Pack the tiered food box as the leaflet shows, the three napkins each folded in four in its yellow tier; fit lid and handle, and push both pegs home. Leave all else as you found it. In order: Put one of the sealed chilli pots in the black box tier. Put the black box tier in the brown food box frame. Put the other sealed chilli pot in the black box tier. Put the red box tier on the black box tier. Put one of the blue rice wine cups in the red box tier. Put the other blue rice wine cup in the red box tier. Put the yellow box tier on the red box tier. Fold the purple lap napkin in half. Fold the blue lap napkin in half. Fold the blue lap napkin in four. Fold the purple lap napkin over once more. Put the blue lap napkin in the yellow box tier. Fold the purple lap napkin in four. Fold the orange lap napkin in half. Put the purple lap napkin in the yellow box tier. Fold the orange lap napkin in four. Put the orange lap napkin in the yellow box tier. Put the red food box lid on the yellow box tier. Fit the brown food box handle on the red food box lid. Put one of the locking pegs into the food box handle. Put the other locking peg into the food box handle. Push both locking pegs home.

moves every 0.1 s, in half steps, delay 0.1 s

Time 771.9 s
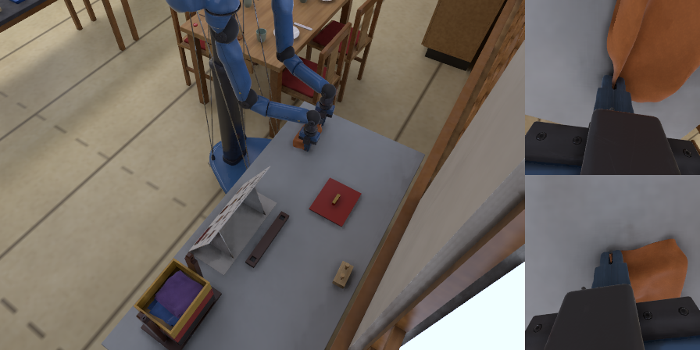C555 R560881556498600501411498546002e484809574 L583881601498600501406498533004e532811660

R505480497501502497500 L511478495497504499500
R511474495501504497500 L517472493497506499500
R513472494501504497500 L519470492497506499500
R513470494501502497500 L519470492497506499500
R513468494501502497500 L517470493497506499500
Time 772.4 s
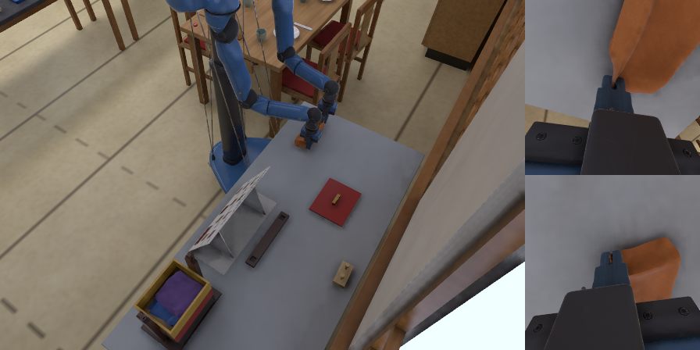C555 R562875555500600501412500548002e485809573 L586875599498600499407499537004e533810659

R513468494501504497500 L516470492496506498500
R513468494501504497500 L518470491496508498500
R516468495502502496500 L519470492497508499500
R514470496502502496500 L519470492497506499500
R513470494501504497500 L518470491497506499500
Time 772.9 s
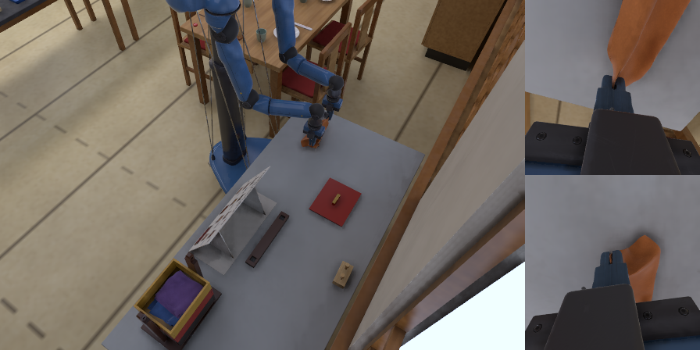C555 R566866553503600502413501550002e487808573 L591866597499600496410501543004e536810657

R513470494501504497500 L516470492497506499500
R513468494501504497500 L517470493496506498500
R513468494501504497500 L517470493496506498500
R513468494501502497500 L517470493497506499500
R513468494502502496500 L519468492497506499500
